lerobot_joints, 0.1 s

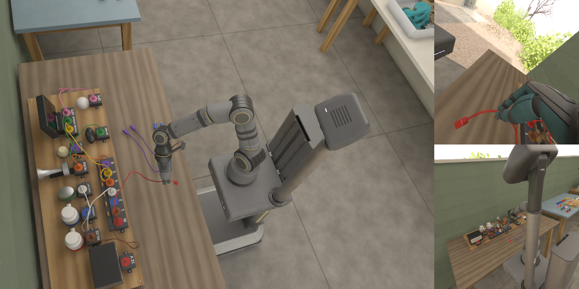R joints 64 19 47 116 27 60 -104, 392 -22 170, -10 3 -100, 30 95 0, 0, tips 15 32 106, 17 44 106, 6 38 53. Torso joints 578. Base. Camera 609 500 1556, -30 -40 -87, -93 32 17
{"j1.pos": 64.0, "j2.pos": 18.8, "j3.pos": 46.8, "j4.pos": 115.6, "j5.pos": 27.1, "j6.pos": 60.1, "j7.pos": -104.3, "grip.pos": 0, "thumb_x.pos": 15.0, "thumb_y.pos": 31.6, "thumb_z.pos": 105.6, "index_x.pos": 17.2, "index_y.pos": 44.1, "index_z.pos": 106.1, "middle_x.pos": 5.6, "middle_y.pos": 37.9, "middle_z.pos": 52.8, "t1.pos": 578.1, "forward.pos": 0.0, "left.pos": 0.0, "turn_left.pos": 0.0}

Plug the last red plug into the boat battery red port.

{"j1.pos": 55.6, "j2.pos": 25.8, "j3.pos": 45.4, "j4.pos": 112.7, "j5.pos": 23.8, "j6.pos": 58.3, "j7.pos": -95.1, "grip.pos": 0, "thumb_x.pos": 14.4, "thumb_y.pos": 46.2, "thumb_z.pos": 100.6, "index_x.pos": 16.5, "index_y.pos": 30.1, "index_z.pos": 100.2, "middle_x.pos": 5.6, "middle_y.pos": 38.0, "middle_z.pos": 52.7, "t1.pos": 578.1, "forward.pos": 0.1, "left.pos": 0.1, "turn_left.pos": 0.0}
